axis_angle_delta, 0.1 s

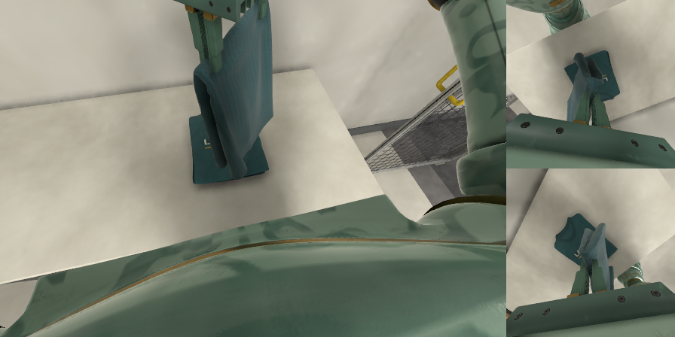R 542 -123 429, 5 7 -100, -59 -80 -9, 7. L 391 -10 429, 6 8 -100, 59 80 10, 6. Base. Camera 114 -14 591, 43 -10 -90, -22 -97 0

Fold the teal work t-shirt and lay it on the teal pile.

right position: 1.4 -0.1 -0.1; rotation: 0.46 -0.38 -0.80 5.6; gripper: 0.5
left position: 2.3 1.0 -0.2; rotation: 0.46 -0.38 -0.80 5.6; gripper: 0.4
base: 0.0 0.0 0.0
